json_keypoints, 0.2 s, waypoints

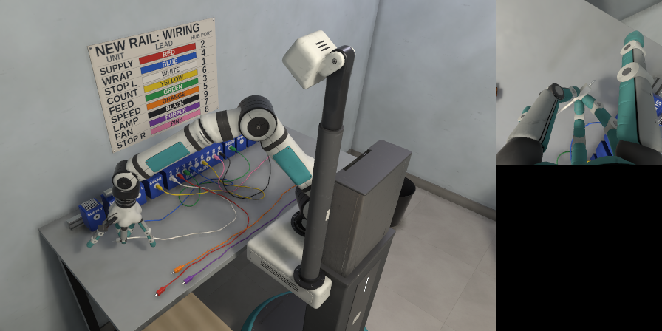R 469 466 92, 14 15 -98, 83 -56 4, 9, tips 0 -12 146, 99 -32 141, 7 11 147, -7 11 146, -90 -30 145. Base. Camera -408 811 969, 57 -60 -57, -72 -69 1
{"arm": {"points": [452.1, 448.2, 209.3, 457.3, 474.0, 91.3, 481.4, 457.6, 92.4], "thumb": [0.0, -11.8, 146.5], "index": [98.6, -32.4, 140.9], "middle": [7.1, 10.9, 146.9], "ring": [-7.3, 10.7, 145.8], "little": [-89.8, -29.5, 145.2]}, "base": [0.0, 0.0, 0.000]}

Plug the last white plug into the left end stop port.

{"arm": {"points": [471.5, 397.2, 209.4, 493.4, 421.1, 93.4, 506.2, 405.9, 94.4], "thumb": [0.0, -2.8, 141.5], "index": [99.9, -32.8, 140.3], "middle": [1.1, 1.9, 141.9], "ring": [-3.3, 4.7, 141.8], "little": [-90.3, -29.7, 144.1]}, "base": [-0.1, 0.0, 0.000]}
